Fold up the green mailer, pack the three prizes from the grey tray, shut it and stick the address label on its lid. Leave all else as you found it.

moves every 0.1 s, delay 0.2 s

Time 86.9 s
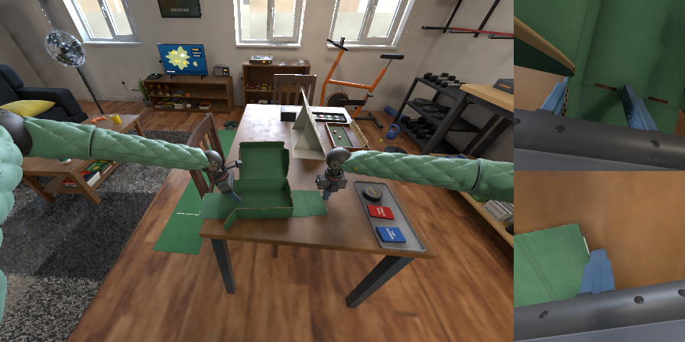C541 R575661390500600500600500503000e668571311 L479659395544590505507502400061e356551339 E500540

R491493499500500504500
R490488499500500508500
R489484498500499513500
R487482498499499516500
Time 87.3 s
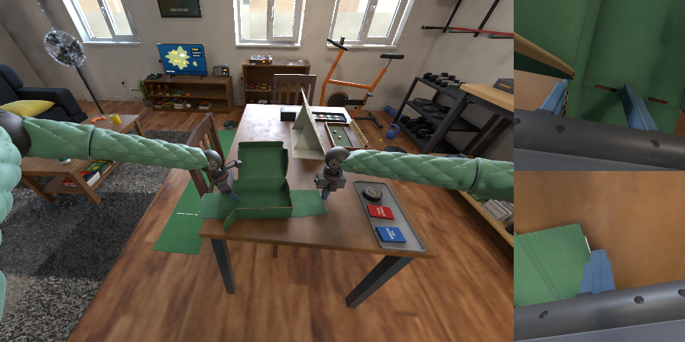C541 R574659390499600500600501502000e667571312 L478659395543590505507502400062e355550339 E500540

R482481498499499519500
R478480498499499520500
R474479498500499520500
R471479498500500519525
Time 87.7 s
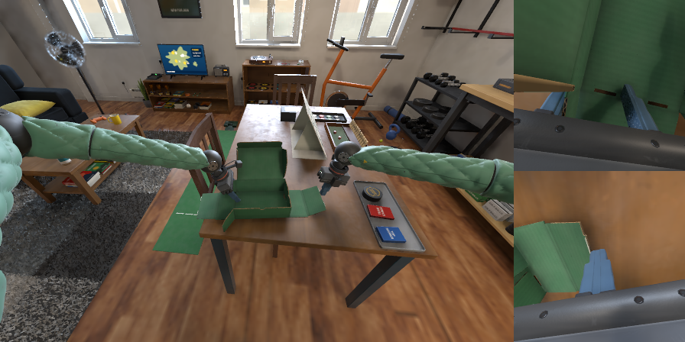C541 R569652391477597500597523502000e671571307 L478659395543590505507502400062e355550339 E500540

R477480499503501516500e503505494
R484482499506503513539e505503491
R488487498508504511500e506504489
R490493498507504508528e504505492
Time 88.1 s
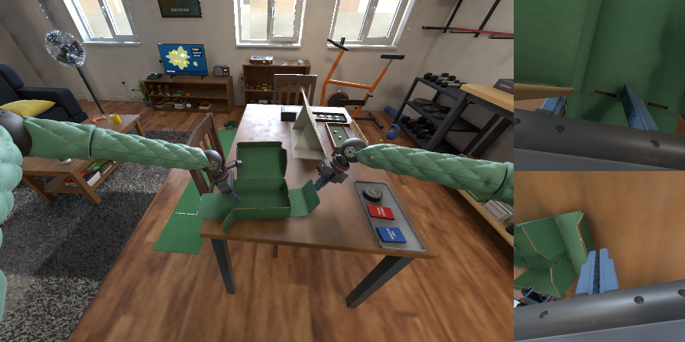C541 R560644390454589502589546503015e674573302 L479659394543590505507502400062e356550339 E500540

R490496499507504507500e503504494
R489497499507505507527
R485500499509507508500
R480501498512509509515
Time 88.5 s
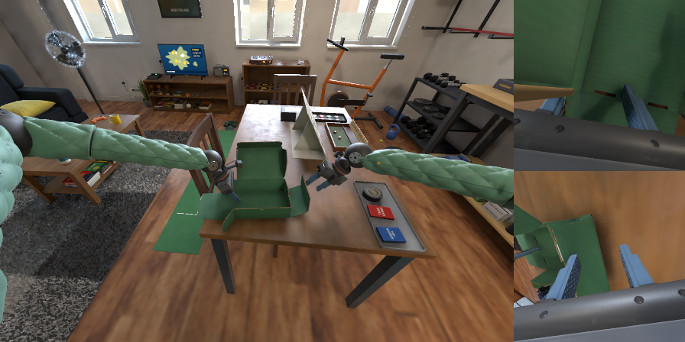C541 R556641390444582515583556502064e677573297 L479659395543590505507502400062e356550339 E500540

R474503498513510509500
R469504498512510509500
R468505498512510508500
R471505497511510506500
